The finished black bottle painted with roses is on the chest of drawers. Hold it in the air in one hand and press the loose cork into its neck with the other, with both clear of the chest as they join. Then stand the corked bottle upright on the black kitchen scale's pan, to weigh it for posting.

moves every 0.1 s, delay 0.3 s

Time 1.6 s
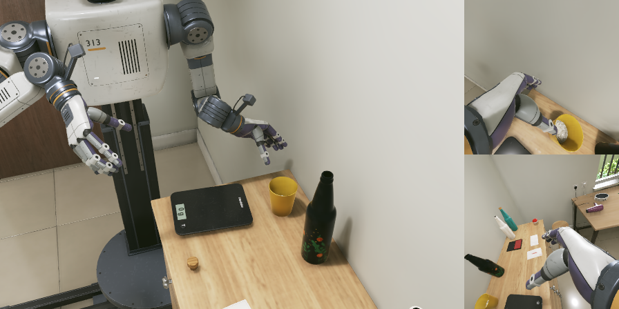C540 R443652446578563501497505400096t515488623i521606624m504606625r487607622l472604602e337661450 L532715514557569455454481413096t515512623i521394624m504394625r487393622l472396602e480716584

hold
B500497505
B500489516
B500478532
B500467546
B498458558
B496453566
B494450571
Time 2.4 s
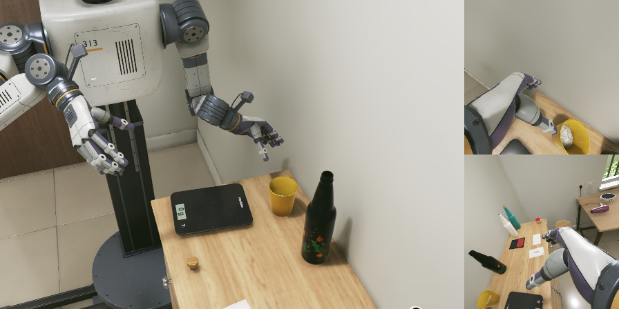C540 R446652446577563509508505400096t515488623i521606624m504606625r487607622l472604602e339661440 L527715523562569461464481409096t515512623i521394624m504394625r487393622l472396602e469716587

B491451570
B489456565
B488462557
B490470545
B493480531
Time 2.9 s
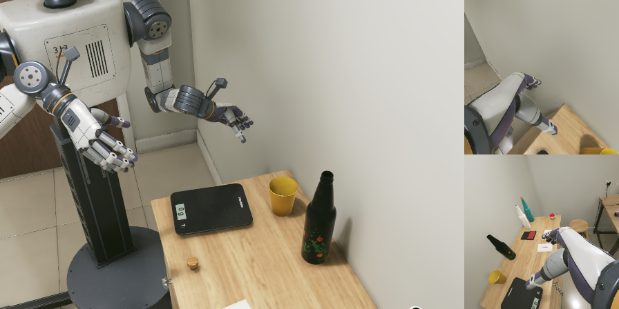C540 R446652450573563527531505405096t515488623i521606624m504606625r487607622l472604602e345661419 L507715544569569477486481403096t515512623i521394624m504394625r487393622l472396602e435716593

B495491516
hold
hold
hold
hold
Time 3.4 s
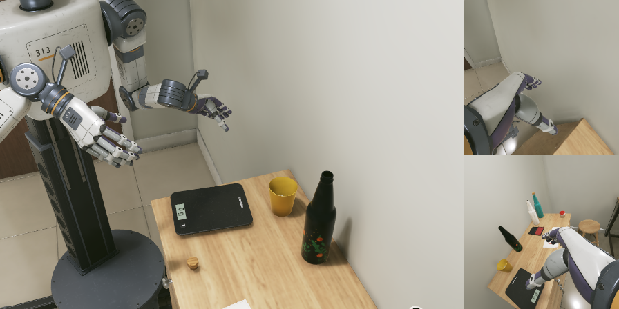C540 R446652454570563534540505409096t515488623i521606624m504606625r487607622l472604602e348661412 L497714554571568484496481402096t515512623i521394624m504394625r487393622l472396602e420716595

hold
hold
hold
hold
hold
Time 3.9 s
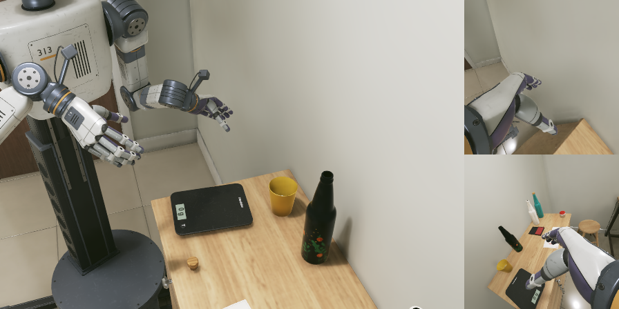C540 R446652454570563534540505408096t515488623i521606624m504606625r487607622l472604602e349661413 L498715554571568484496481402096t515512623i521394624m504394625r487393622l472396602e421716595

hold
hold
Ri499500500m500490500r500497501
Ri497500500m500466493r500476499l501488505
Ri495500500m501445471r501442481l505457504
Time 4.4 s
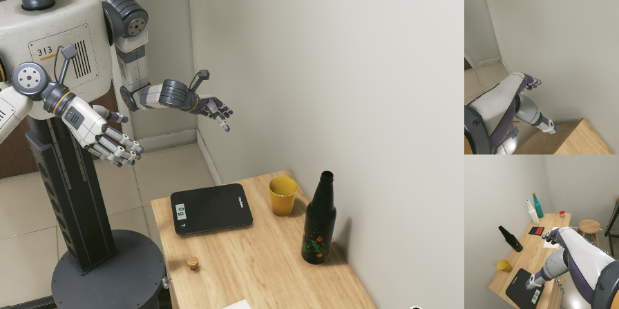C540 R446652454570563534540505408096t515488623i521606624m504606625r487607622l472604602e348661413 L498715554571569484496481402096t515512623i521394624m504394625r487393622l472396602e420716595

Ri495500500m502451457r502440455l507437481
Rm502473461r502462451l505450456
Rm501492479r501489467l503477458
Rm501498493r501499488
Rm500499495r501500498l500501491
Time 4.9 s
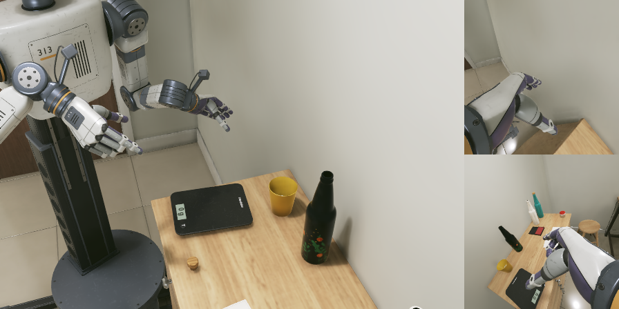C540 R446652454570563534540505408072t515488623i516605624m506545585r489541582l478541586e348661413 L498715554571569484496481402096t515512623i521394624m504394625r487393622l472396602e420716595

Rr501500498l500501496
Rm500500497r500500498l500501497
R500504499t500509502i500485502r500500496 L502499496500501499500t500498500i500501500m500501500r500505500l500503502
R502515494500498500500t500512502i500483502 L508496484500505498500t500485504i500508503m500504501
R505527488500497499500t500512501i500485501 L514493471500509496500t500497501i500505501m500503500
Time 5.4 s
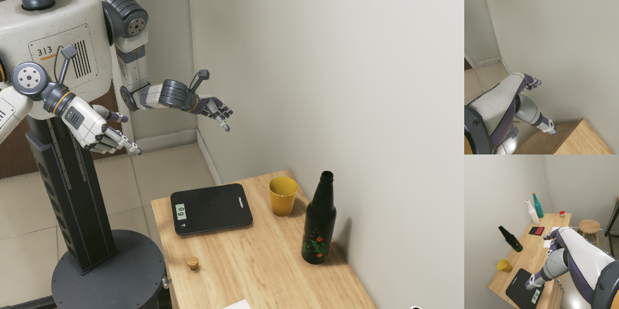C540 R447652454570563534540505408071t515488623i515605624m506543575r490540569l478539560e348661413 L498715554571568484496481402096t515512623i521394624m504394625r487393622l472396602e420716595

R506536482500496499500t500511500i500489500 L519491461501511495500t500499501i500502501m500504500
R507540480500496499500t500509500i500490500 L521490455501513494500t500504499e529504480
R507541480499496499500t500510500i500496500 L522490454500514494500e530502481
R507543481499496499500t500510500i500496500 L523489455500514494500
R507543481500496498500t500507500i501491499m500500499r500500499l500500499 L522489455500514494500
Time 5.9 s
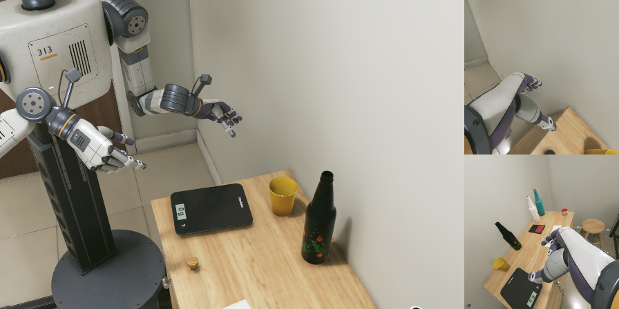C540 R449669447568562538546504411041t515506625i515581626m506544574r490540567l478539560e337668415 L507710535572563471476483404094t515507624i521398626m504399625r487398622l472399604e431718587

R507543480500495498500t500499500i500498500m499500500l501500500 L522489454500514494500
R507543479500495499500t500502499i500496499m499500500 L523489454501514494500
R507543479499496499500t500501499i500504500m500500501 L523489454500514494500e527495482
R507543481499496499500i500503500m501500500 L523490455500514494500e527494484
R508542482500496499500 L523490455500514494500e525493483
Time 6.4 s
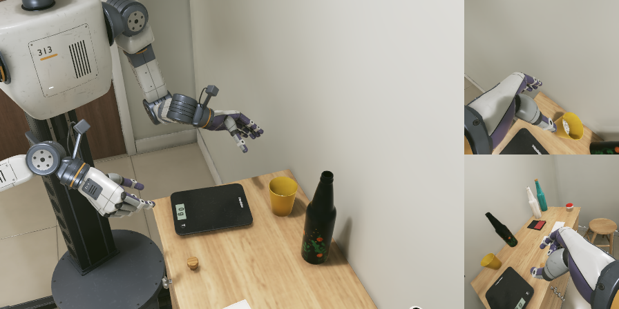C540 R453690438566561543553502415033t515512625i515577625m506544574r490540566l479539560e328674420 L518705512570556455454488412094t515508624i521399626m504399625r487398622l472399604e445718576

R509543482500496499500 L523490454500514494500e524492482
R510543485500496499500 L522490454500514494500e523491483
R512544490500497499500 L523493454500514494500e523490483
R515541497499498499500 L524499456500513495500e520489484
R516536503 L523509461500510496500e515491485
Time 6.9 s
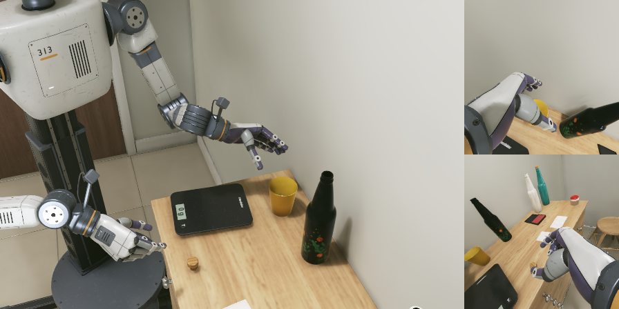C540 R457713428563560548560501420032t515514624i515580625m507544574r490540566l479539560e329678422 L530699487562549439432495427094t515508624i521399626m504399625r487398622l472399604e458714566

R514527506 L518516469500507497500
R510519506500500500500 L512518480
R506511505 L507514490
R503506503 L503510495500501500500
R502503502 L501507498
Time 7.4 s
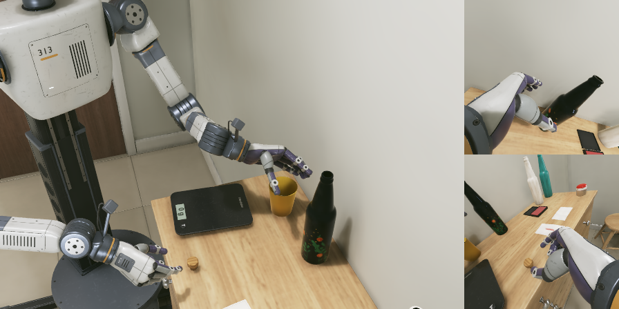C540 R465730429563560549562500421032t515514624i515580625m507544574r490540566l479539560e338686426 L541703468555546430422500438094t515508624i521399626m504399625r487398622l472399604e465710558

hold
R501501500
hold
R500500500
R501501501 L502502497
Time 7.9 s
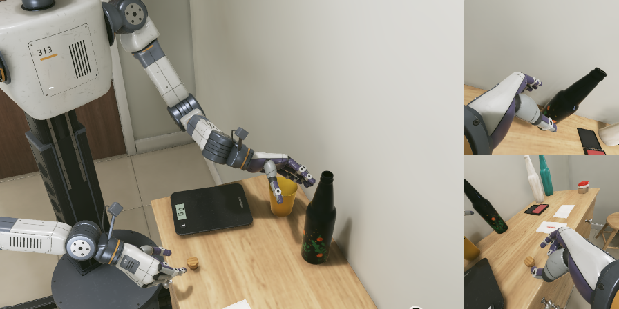C540 R466732430563560549562500421032t515514624i515580625m507544574r490540566l479539560e339688427 L541706467555545430421500439094t515508624i521399626m504399625r487398622l472399604e465710558

R505506505 L508508489
R510511508 L515513481
R514515510e512518515 L519515476
R514516510 L521515474
R511514510 L521513473
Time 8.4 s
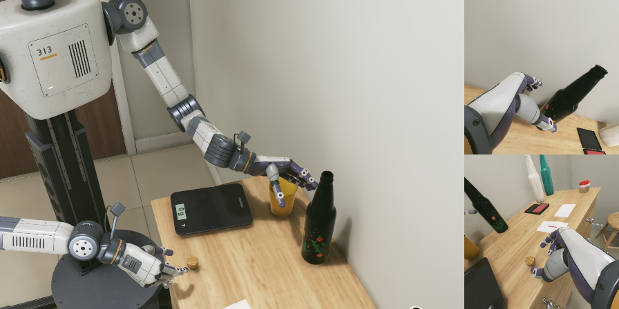C540 R468734432563560549562500421032t515514624i515580625m507544574r490540566l479539560e342690428 L545709462555545430421500439094t515508624i521399626m504399625r487398622l472399604e466709554

R509510507e509511512 L519511475
R507507506e507510511 L515508479
R505506504e505508509 L512506485
R504504503 L508504490
R503502502 L504502495
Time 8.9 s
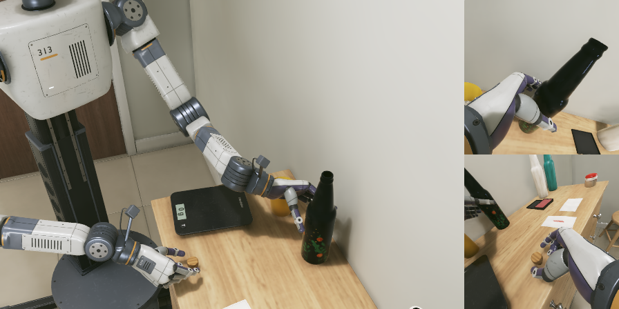C540 R474741437563560549562500421032t515514624i515580625m507544574r490540566l479539560e347697435 L555716449555546430421500439094t515508624i521399626m504399625r487398622l472399604e470702540

R501501501 L501501498
hold
hold
Li500500499
Li500500499
L501500499i500500499
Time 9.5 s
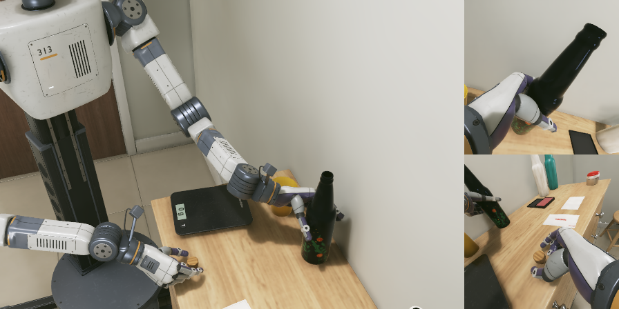C540 R475742438563560549562500421032t515514624i515580625m507544574r490540566l479539560e348699437 L557717446555545430421500439094t515508624i521399626m504399625r487398622l472399604e471699536

L501501498i500496498r500501500l500501501
Lt500493502i500498500m500501500r500504500l500504502
Lt500487502i500501500m500503500
Lt500484503i500504501m500504500r500503500
L500500500t500492501m500502500
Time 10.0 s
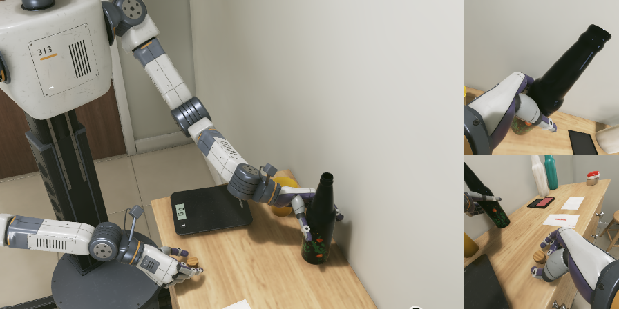C540 R475742438563560549561500421032t515514624i515580625m507544574r490540566l479539560e348699437 L558717446555545430421500439092t515507625i521401626m504399626r488399622l472400605e471699536

Rt500505500i500495500 Lt500488501i500509502m500505500r500502500l500501501
Lt501471499i499519503m500508500
Lt502460496i499524502m500511500
Rt500504500i500495500
Lt501463492i500526499m500508499r500504500l500501501
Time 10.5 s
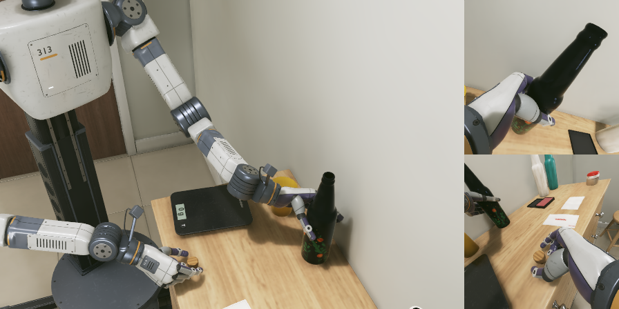C540 R475742438563560549561500421026t515518624i515575625m507544574r490540566l479539560e348699437 L557717446555545430421500439072t515493627i521404627m504408625r488404621l472404607e471699536

Rt500503500i500495500 Lt501465493m500508499
Rt500503500i500495500
Rt499503500i499495500 Li500517500m500508499
Rt499503500i499495500
Rt500503500i500495500
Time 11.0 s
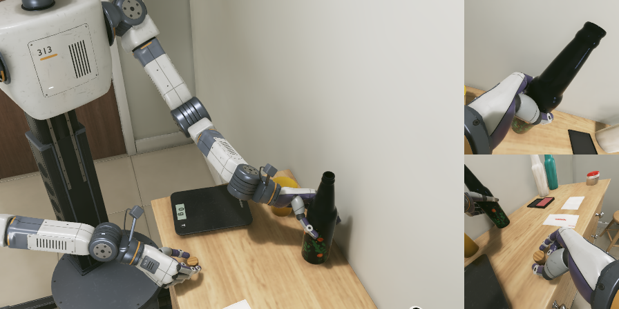C540 R475742438563560549561500421019t516522624i516570625m507543574r490540566l479539560e348699437 L557717446554545429421500439061t516488626i520413626m504411625r488407621l472406607e471699536

Rt500504500i500495500
hold
Rt501512497i502487496m500500499l500500499
Rt503528491i506472488m500500497r500500497l500500498
Rt505541481i509460477l500500497 Lt499467493
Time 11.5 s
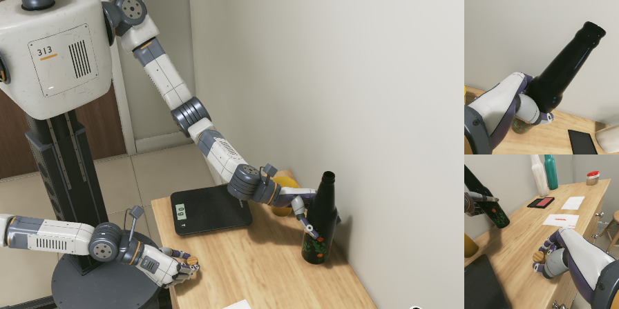C540 R475742438563560549561500421014t515525624i515564626m507543574r490540566l479539560e348699437 L558717446554545429421500439061t516488626i520412627m504411625r488407621l472406607e471699536

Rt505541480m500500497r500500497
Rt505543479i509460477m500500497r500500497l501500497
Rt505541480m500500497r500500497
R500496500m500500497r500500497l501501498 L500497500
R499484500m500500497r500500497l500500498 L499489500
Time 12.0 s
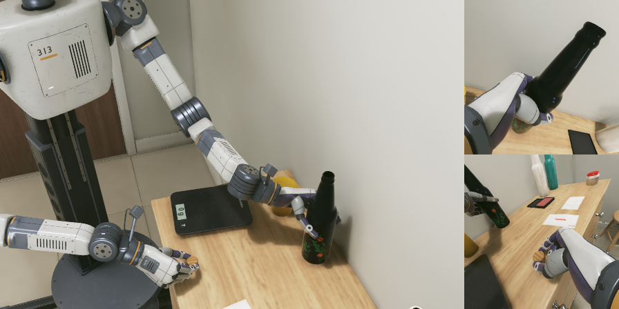C540 R475742438563560549561500421010t515528624i515563625m507544570r490540562l479539556e348699437 L558717446554545429421500439061t515488625i520413627m504411625r488407621l472406607e471699536

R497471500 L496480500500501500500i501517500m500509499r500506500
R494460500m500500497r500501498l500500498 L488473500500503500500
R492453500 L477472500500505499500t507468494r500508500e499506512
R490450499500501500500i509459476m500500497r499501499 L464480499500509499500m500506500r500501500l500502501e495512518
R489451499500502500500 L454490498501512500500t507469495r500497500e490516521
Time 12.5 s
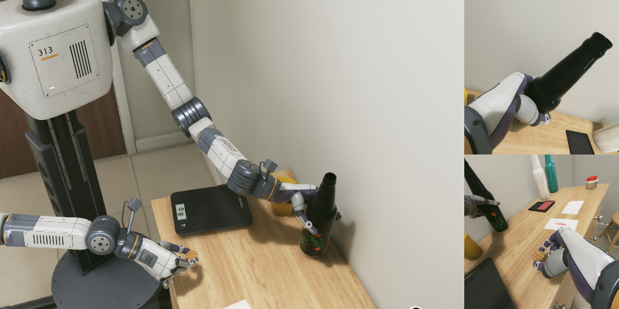C540 R474729437563560549561500421010t515528624i515563625m507544565r491540558l479540553e346696434 L554709446552545428419500441057t511486625i521413626m504414625r488409621l472405607e471700537

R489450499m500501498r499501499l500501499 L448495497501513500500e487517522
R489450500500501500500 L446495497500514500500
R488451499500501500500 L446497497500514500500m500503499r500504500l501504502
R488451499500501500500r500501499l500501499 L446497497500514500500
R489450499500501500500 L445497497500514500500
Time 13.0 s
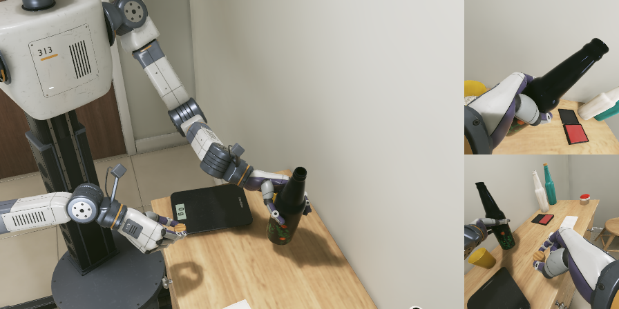C540 R468702437565560547559500419011t515528624i515563625m507545562r490541557l479541552e341689427 L528705444536546418408500460056t515485625i521413626m504415626r488407621l472405607e466708548

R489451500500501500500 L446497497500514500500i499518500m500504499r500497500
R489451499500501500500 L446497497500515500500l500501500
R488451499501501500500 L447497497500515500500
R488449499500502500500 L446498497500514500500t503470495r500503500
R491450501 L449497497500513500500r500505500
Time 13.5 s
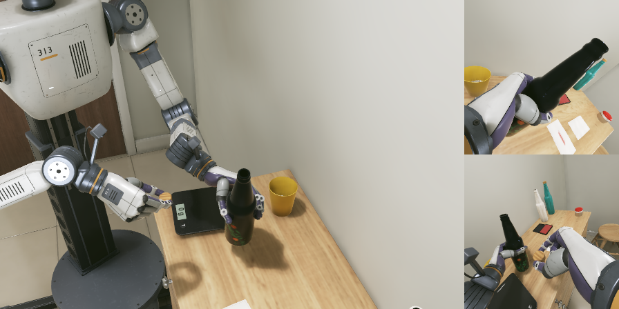C540 R462678436566560545557500418011t515528624i515563625m507545562r490542556l478541551e339678420 L501704442516545412402501482056t515485625i521413626m504415625r487408621l472406607e459713557

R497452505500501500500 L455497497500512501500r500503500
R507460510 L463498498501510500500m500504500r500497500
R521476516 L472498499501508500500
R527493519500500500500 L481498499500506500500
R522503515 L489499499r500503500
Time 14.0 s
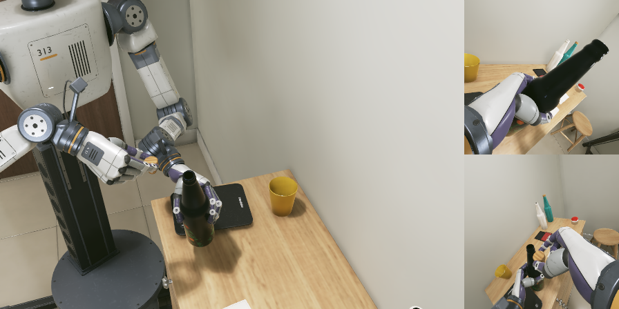C540 R460653438567560544555500416011t515528624i515563625m507545562r490542556l478542551e346667415 L475703440496546411400500504056t514485625i521413626m504415625r487409621l472406607e455715561

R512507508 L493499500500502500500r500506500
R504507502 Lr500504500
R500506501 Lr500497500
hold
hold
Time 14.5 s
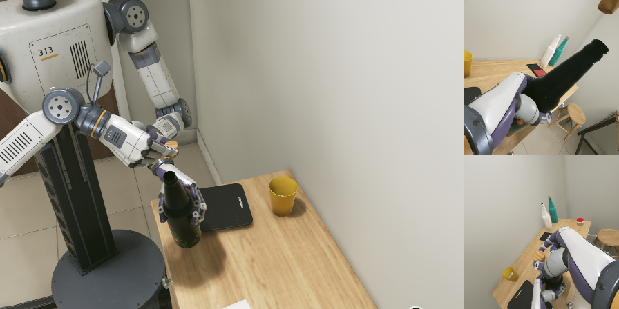C540 R469653444567560544555500416011t515528624i515563625m507545562r490542556l478542551e357668416 L469703440491545411401500511056t514485625i521413626m504415626r487410621l472406607e455715561

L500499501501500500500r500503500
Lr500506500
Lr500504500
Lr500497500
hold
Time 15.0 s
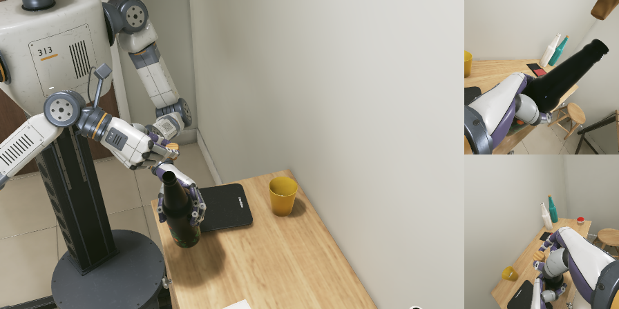C540 R469654444567560544555500416011t515528624i515563625m507545562r490542556l478542551e357668416 L469703440490546412401500511056t514485625i521413626m504415626r487410621l472406607e455715561

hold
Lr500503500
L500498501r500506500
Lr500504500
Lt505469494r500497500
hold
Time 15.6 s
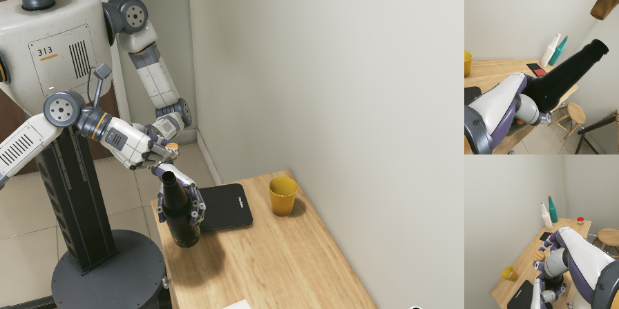C540 R469654444567560544555500416011t515528624i515563625m507545562r490542556l478542551e357668416 L469703440490546412401500511056t514485625i521413626m504415626r487409621l472406607e455715561

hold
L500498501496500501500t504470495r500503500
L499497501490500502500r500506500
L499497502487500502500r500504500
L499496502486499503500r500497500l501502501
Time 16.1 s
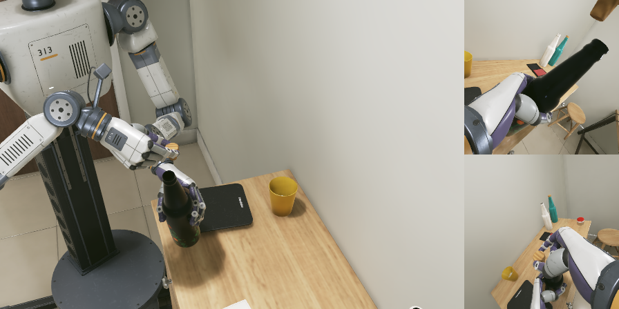C540 R469654444567560544555500416011t515528624i515563625m507545562r490542556l478542551e357668416 L469703440490545411401500511056t515485625i521412626m504415626r487407622l472406607e454715562

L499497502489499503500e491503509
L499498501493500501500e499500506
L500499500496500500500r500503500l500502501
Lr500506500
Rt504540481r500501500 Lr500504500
